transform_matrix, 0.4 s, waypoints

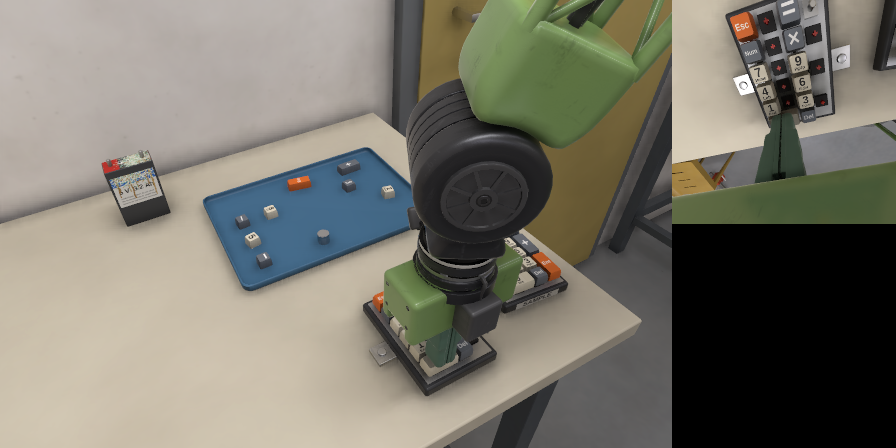R 654 140 25, 1 0 -100, -73 -69 -1, 0. Base. Camera 655 434 452, 24 -72 -65, -96 -28 -5
matrix: 0.686 -0.728 0.006 0.654 -0.728 -0.686 0.003 0.140 0.002 -0.006 -1.000 0.025; gripper: 0.000
base: 0.000 0.000 0.000

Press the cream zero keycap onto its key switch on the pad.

matrix: 0.686 -0.728 -0.001 0.656 -0.728 -0.686 -0.001 0.136 0.000 0.002 -1.000 0.033; gripper: 0.020
